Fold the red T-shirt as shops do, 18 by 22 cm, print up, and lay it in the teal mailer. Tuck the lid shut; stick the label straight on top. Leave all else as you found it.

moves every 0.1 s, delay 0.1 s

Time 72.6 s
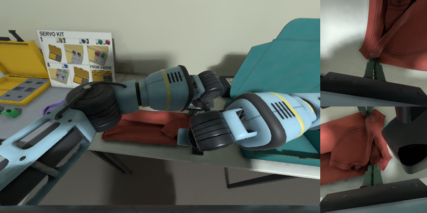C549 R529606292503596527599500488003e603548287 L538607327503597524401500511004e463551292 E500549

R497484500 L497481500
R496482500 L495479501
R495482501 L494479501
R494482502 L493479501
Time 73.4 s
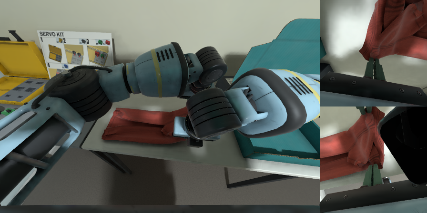C549 R524591293503596528599500488002e599540289 L533590328503597524401500511004e457543294 E500549

R488485502 L485483502
R486485502 L485482502
R485487501 L483485502
R484488502 L483485502
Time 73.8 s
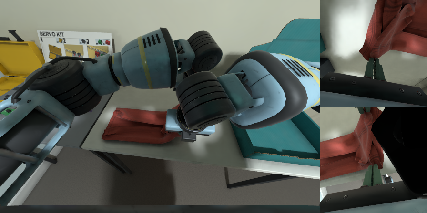C549 R518584294503596528599500488002e593536291 L526582329503597524401500512004e452539295 E500549

R485489502 L483487503
R487491502 L485490502e486493501
R491494502 L489494501e491493501
R495497501 L493497501
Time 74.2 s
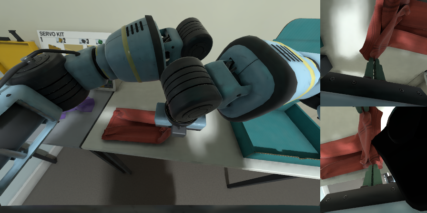C549 R512580294503596528599500488002e586533293 L519577330503597524401500511004e445536295 E500549

R498499500
R499499500 L500499500
hold
hold
hold
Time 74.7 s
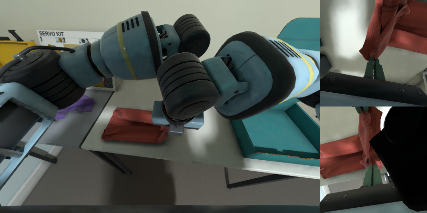C549 R511579294503596528599500488002e585532293 L518576330503597524401500511004e443535295 E500549

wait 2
B500501500
B501505500
B502512500
B502518500
B503524500
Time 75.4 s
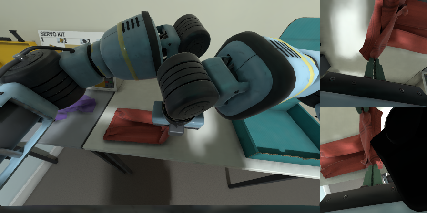C549 R511579294503596528599500488002e585532293 L518576330502597524401500511004e444535295 E500549

B503529500
B504532500
B504534499
B505534499
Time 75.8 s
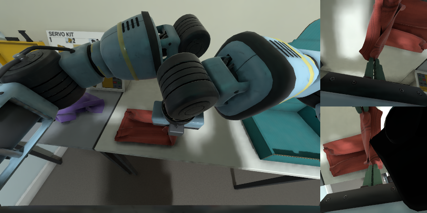C549 R511579294503596528599500488002e587532293 L518576330503597524401500511004e445535295 E500549

L500500500 B504533500
B504532500
B504529500
B503525500
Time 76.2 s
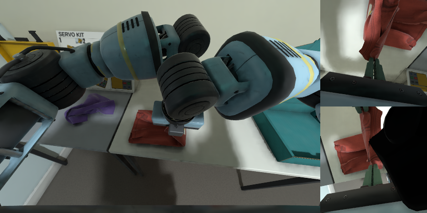C549 R511579294503596528599500488002e587532293 L518576330503597524401500511004e445535295 E500549

B502519500
B502513500
B501507500
hold
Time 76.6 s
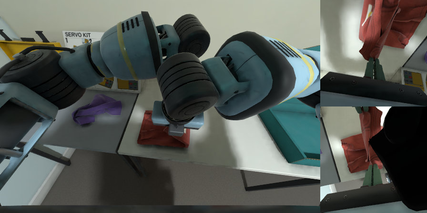C549 R511579294503596528599500488002e585532293 L518576330503597524401500511004e444535295 E500549

hold
hold
hold
hold
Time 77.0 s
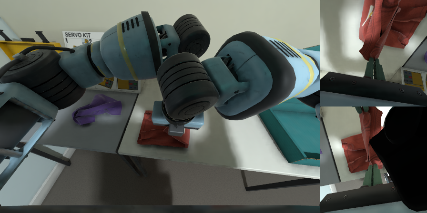C549 R511579294503596528599500488002e585532293 L518576330503597524401500511004e443535295 E500549

hold
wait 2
R499501500500500499500 L498501500500500499500
R497501500500500498500 L496502500500500498500
R494502501500500496500e486493502 L492503501500500496500
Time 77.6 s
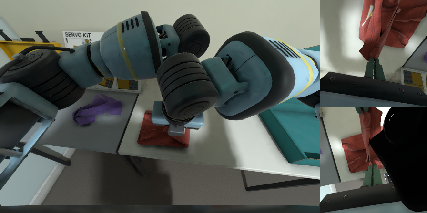C549 R511579294504596528599500488002e584532293 L518576330503597524401500511004e443535295 E500549

R491504501499500494500e482490503 L489504502499500495500
R489506501499500493500e477487503 L486507502499500493500
R488507501499500492500e474491503 L484509502499500491500
R488507502499500491500 L484509502499500490500
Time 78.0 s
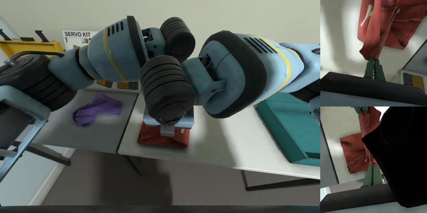C549 R507580295511596527599492488002e577528294 L514578330510597523401508511004e435538296 E500549

R488509501499500491500e472507504 L485511502499500491500e483510500
R489509501499500491500 L486511502499500491500e474514496
R490510501499500491500 L486512502499500491500e472519494
R490511501499500491500 L485514502499500491500e473520493
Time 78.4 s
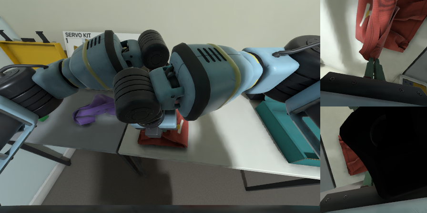C549 R502585295524594525597478488002e565529296 L507583331524595522403522511004e422545294 E500549

R490512501499499491500 L486514502499500491500
R491513501499499491500 L488516501499500491500
R491513501499500492500 L490516501499500491500
R493513501499500492500 L491516501499500491500
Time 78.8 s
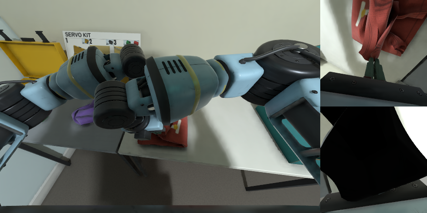C549 R498590296537590524593465489002e553531295 L501589332536591521407535510004e411553291 E500549

R494512501499500491500 L492515501499500491500
R495512500499500491500 L494514501499500491500
R496512500499500491500 L495514501499500491500
R497511500500500492500 L496513501499500492500
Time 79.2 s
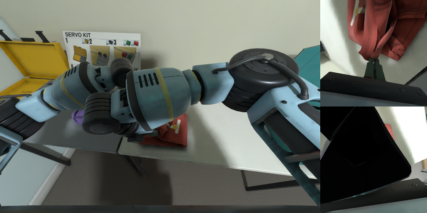C549 R495595296548585522588453489002e544535294 L498595332548585519412547509004e404561286 E500549

R498509500500500494500 L497511501500500494500
R499506500499500496500 L498508500500500496500
R500503500e498507500 L500505500500500497500
R500502500500500499500
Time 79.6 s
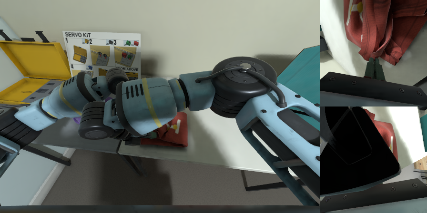C549 R494599296556580521583445490002e538538292 L497600332556581519417556509004e400566283 E500549

hold
hold
hold
hold
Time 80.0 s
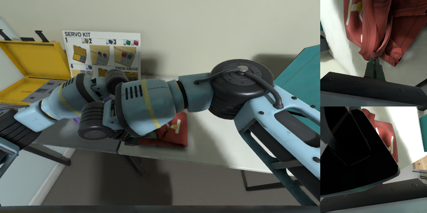C549 R494599296557579522582444490002e538539292 L497600332557580519418557509004e399566283 E500549

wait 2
R500500500500500501510 L500500500500500501509
R500500500500500502504 L499500500500500502500
R499500500500500503503e502493500 L499500500500500503510
R499500500500500504500e503489500 L499500500500501504504
R499500500501500505509e506489501 L499500501501501505497
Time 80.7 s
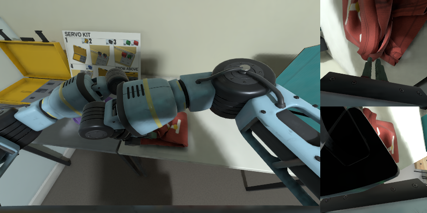C549 R494599296555581522584446490003e538538293 L496600332555581519417554509014e400566283 E500549

R499500500501500506500e506490501 L499500500501500506500
R498500500501500506506 L499499500500500507509
R498500501501500507500e508490501 L498499500501500507500
R498501500500500508506 L497502500501500508506
